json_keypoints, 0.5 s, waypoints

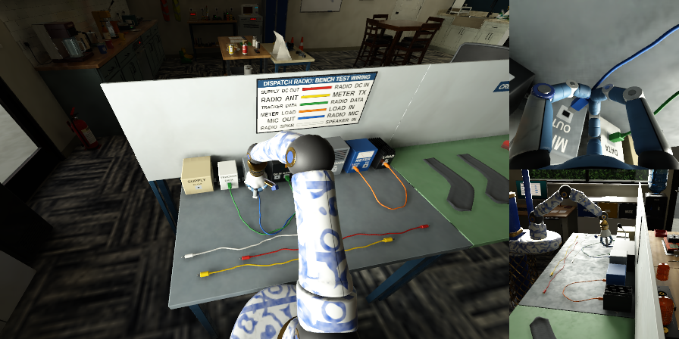R 626 23 28, 14 -2 -99, -23 97 -5, 3, tips 0 -14 133, 1 2 133, -10 6 132. Base. Head -10 42. Camera 23 137 721, 73 -13 -67, -17 -99 0
{"arm": {"points": [608.8, 25.0, 146.3, 628.4, 11.8, 28.1, 623.3, 33.8, 27.0], "thumb": [0.0, -13.9, 132.5], "index": [1.2, 1.9, 132.7], "middle": [-9.9, 6.5, 132.0]}, "base": [0.0, 0.0, 0.000], "head": [-0.173, 0.734]}

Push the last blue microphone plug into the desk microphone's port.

{"arm": {"points": [612.0, 27.1, 147.8, 632.0, 13.0, 29.9, 628.0, 32.5, 28.5], "thumb": [0.0, -9.9, 130.2], "index": [-2.9, -1.5, 129.1], "middle": [-6.9, 4.0, 129.2]}}
